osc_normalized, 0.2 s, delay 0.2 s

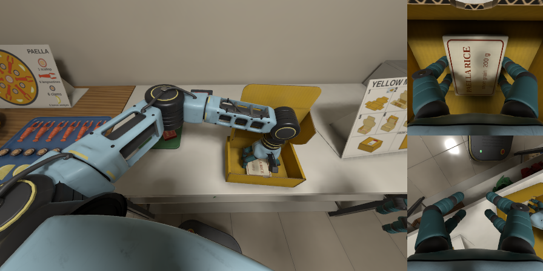R 299 -360 155, 0 24 -97, 0 97 24, 36, tips 19 -26 131, 19 26 131, -19 26 131, -19 -26 131. L 425 -84 22, 0 0 -100, -27 96 0, 84, tips 18 50 131, 19 -50 132, -19 -50 132, -19 50 132. Base. Head 20 52. Camera 124 24 503, 58 22 -78, 35 -94 0

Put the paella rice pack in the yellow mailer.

[0.000, 0.000, 0.000, 0.000, 0.000, 0.000, 0.34, 0.000, 0.000, 0.000, 0.000, 0.000, 0.000, 0.000, 0.000, 0.000, 0.000, 0.000, 0.000, 0.000, 0.000, 0.000, 0.000, 0.000, 0.000, -0.79, 0.000, 0.036, -0.001, 0.000, -0.031, -0.001, 0.000, -0.033, -0.001, 0.000, 0.033, -0.001, 0.000, 0.000, 0.000, 0.000, 0.000]
